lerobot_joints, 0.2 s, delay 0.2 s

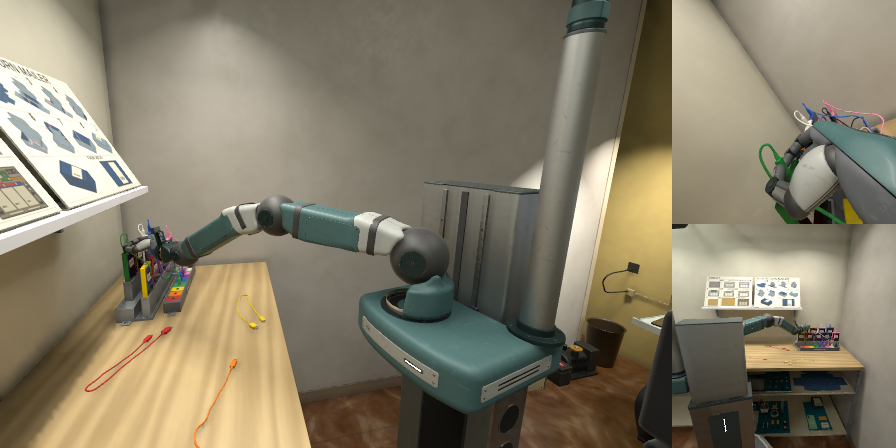R joints 55 76 44 -26 79, 598 -716 203, 93 -31 -17, -30 -95 10, 0, tips 24 39 104, 19 58 108, 6 45 62. Torso joints 650. Base. Camera 506 461 501, -48 -85 -20, -87 49 3
{"j1.pos": 55.4, "j2.pos": 76.0, "j3.pos": 44.2, "j4.pos": -25.7, "j5.pos": 79.2, "grip.pos": 0, "thumb_x.pos": 23.6, "thumb_y.pos": 38.8, "thumb_z.pos": 103.9, "index_x.pos": 18.9, "index_y.pos": 57.7, "index_z.pos": 108.3, "middle_x.pos": 6.4, "middle_y.pos": 45.5, "middle_z.pos": 62.3, "t1.pos": 649.7, "forward.pos": 0.0, "left.pos": 0.0, "turn_left.pos": 0.0}

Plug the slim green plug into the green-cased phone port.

{"j1.pos": 55.2, "j2.pos": 78.3, "j3.pos": 41.8, "j4.pos": -24.7, "j5.pos": 78.5, "grip.pos": 0, "thumb_x.pos": 21.2, "thumb_y.pos": 56.5, "thumb_z.pos": 93.7, "index_x.pos": 22.8, "index_y.pos": 36.7, "index_z.pos": 93.3, "middle_x.pos": 6.5, "middle_y.pos": 45.5, "middle_z.pos": 62.2, "t1.pos": 648.9, "forward.pos": 0.0, "left.pos": 0.0, "turn_left.pos": 0.0}
